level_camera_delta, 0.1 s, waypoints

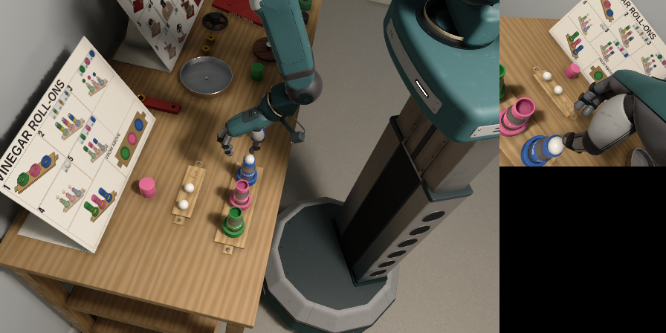R 47 839 593, 0 100 0, -100 0 -2, 37, tips 16 21 124, 24 73 126, 7 74 125. Base. Camera 987, 7 84 54, 100 -8 0

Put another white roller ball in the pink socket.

R436499480500503500501t499501500m500500500 B501500500
